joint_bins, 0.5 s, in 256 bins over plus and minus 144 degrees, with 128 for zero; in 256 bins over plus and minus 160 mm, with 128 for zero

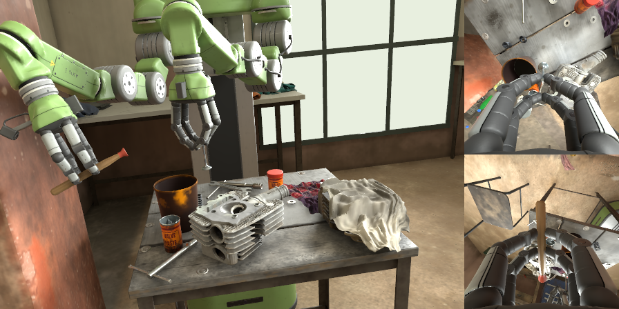R joints 21 48 42 26 80 -141 -148, 681 -317 198, 20 35 -91, -95 -15 -27, 7, tips 18 -12 146, 18 11 146, -18 11 146, -18 -12 145. L joints -31 48 51 17 65 -155 -21, 579 -101 204, 0 1 -100, 47 88 1, 0, tips 19 9 146, 18 -7 147, -18 -5 146, -18 6 145. Torso joints 523. Base. Camera 1329 -97 398, -95 9 -29, 12 99 -9

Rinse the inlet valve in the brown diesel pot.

128 128 128 128 128 128 128 0 128 128 128 128 128 128 128 128 128 128 128 128 124 133 120 129 124 133 128 0 128 128 128 128 128 128 128 128 128 128 128 128 128 128 128 128
